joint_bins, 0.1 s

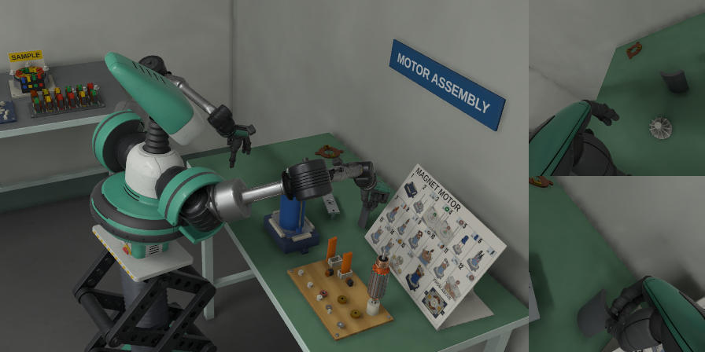R joints -48 138 34 83 102 -31 29, 650 -290 89, 0 -1 -100, 99 11 0, 0, tips 19 42 122, 22 59 125, 6 50 122, -10 41 57, -22 41 51. L joints 127 42 -103 132 -104 96 -67, 410 102 170, 0 1 -100, -91 -43 0, 88, tips 15 5 125, 24 -98 126, 6 -99 125, -10 -40 66, -22 -39 59. Torso joints 231. Base. Camera -577 -1223 1161, 54 65 -54, 78 -62 3

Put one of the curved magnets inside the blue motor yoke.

129 128 128 129 128 128 128 0 127 127 128 128 127 127 128 129 128 128 128 128 128 128 128 128 128 128 128 128 128 128 235 128 128 128 128 128 128 128 128 128 128 128 128 128 128 128 128 128 128 128
